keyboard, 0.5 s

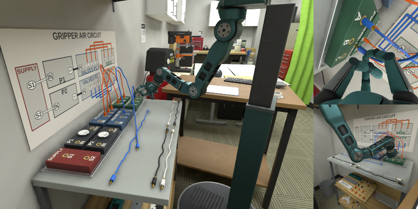R -143 393 1225, -90 40 16, -41 -91 0, 15, tips 0 29 105, 9 5 150, -7 4 149. Base. Camera 1350, 0 36 93, 100 0 0

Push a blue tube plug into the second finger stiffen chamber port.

> f8 w1 k2 e1 j1 x1
